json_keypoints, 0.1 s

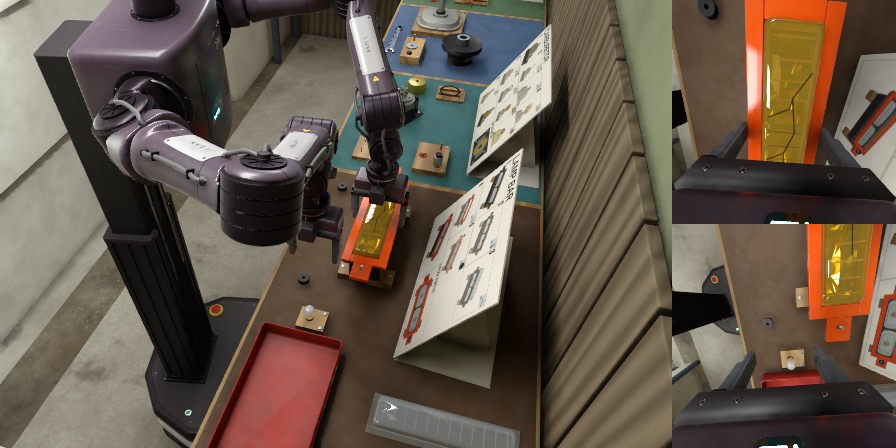R 323 -150 142, 0 0 -100, 98 -21 0, 80. L 454 11 92, 0 0 -100, 98 -21 0, 97. Base. Camera 416 -850 950, -5 69 -72, 100 7 0
{"right": {"points": [322.7, -150.1, 261.7, 273.7, -139.1, 141.7, 371.9, -160.5, 141.7]}, "left": {"points": [454.2, 10.7, 212.1, 511.2, -1.8, 92.0, 396.7, 23.3, 92.2]}, "base": [0.0, 0.0, 0.000]}

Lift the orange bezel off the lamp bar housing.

{"right": {"points": [322.7, -150.1, 261.7, 273.8, -139.2, 141.6, 372.0, -160.5, 141.8]}, "left": {"points": [454.2, 10.7, 216.6, 507.0, -0.7, 96.5, 400.9, 22.3, 96.7]}, "base": [-0.1, 0.0, 0.000]}
